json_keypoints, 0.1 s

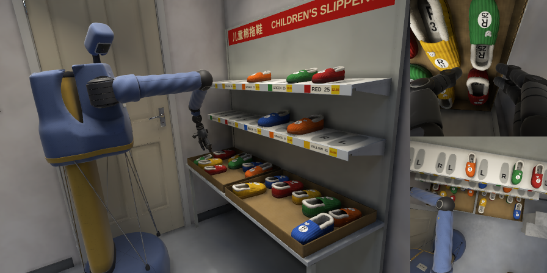R 725 288 121, 23 2 -97, -13 99 -1, 67, tips 0 -45 176, 15 44 178, -15 44 178. Base. Camera 172 -1548 729, 27 93 -26, 95 -31 -9
{"arm": {"points": [696.7, 285.1, 237.8, 730.2, 244.9, 121.5, 718.9, 330.7, 120.7], "thumb": [0.0, -45.3, 176.2], "index": [15.2, 43.8, 177.9], "middle": [-15.2, 43.7, 177.6]}, "base": [0.0, 0.0, 0.000]}

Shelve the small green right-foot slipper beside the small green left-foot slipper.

{"arm": {"points": [695.1, 290.4, 228.3, 729.5, 250.2, 112.1, 718.0, 336.6, 111.5], "thumb": [0.0, -44.9, 176.3], "index": [15.2, 43.5, 177.9], "middle": [-15.2, 44.1, 177.7]}}
